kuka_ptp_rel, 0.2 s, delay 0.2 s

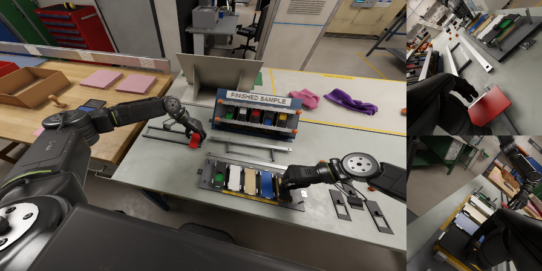R joints 90 80 -116 118 125 -48 -74, 346 -237 926, -8 12 -99, 1 99 12, 4, tips 13 27 104, 13 49 105, 5 38 52, -8 35 47, -18 35 43. L joints 68 48 -83 92 105 -56 -56, 499 141 905, 0 0 -100, -2 100 0, 50, tips 12 -8 105, 20 -70 105, 5 -71 105, -8 -34 55, -18 -33 50. Torso joints 762. Base. Camera 127 16 1425, 60 14 -79, 22 -97 0

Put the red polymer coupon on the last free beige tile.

R: PTP_REL {A1 -0.30, A2 1.12, A3 0.05, A4 0.71, A5 -1.03, A6 0.94, A7 -0.57}
R: GRIP(0.0)
L: PTP_REL {A1 -0.09, A2 -0.05, A3 0.02, A4 -0.20, A5 0.06, A6 -0.02, A7 -0.19}
L: GRIP(50.1)
